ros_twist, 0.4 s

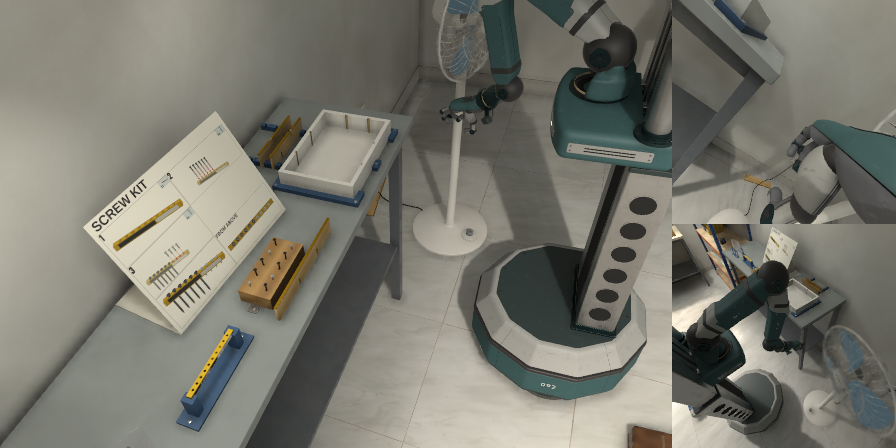R 417 -128 777, 15 -11 -98, 94 -31 18, 32, tips 16 15 108, 16 79 109, 6 43 74. Base. Camera 205 1361 1837, 29 -65 -70, -94 -33 -8

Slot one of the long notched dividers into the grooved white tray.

twist: {linear: {x: -0.001, y: 0.001, z: -0.087}, angular: {x: 0.00, y: 0.00, z: 0.00}}
gripper: {position: 0.032}
thumb: {thumb_x: 0.000, thumb_y: 0.000, thumb_z: 0.000}
index: {index_x: 0.000, index_y: 0.000, index_z: 0.000}
middle: {middle_x: 0.000, middle_y: 0.000, middle_z: 0.000}
cmd_vel: {linear: {x: 0.000, y: 0.000}, angular: {z: 0.000}}
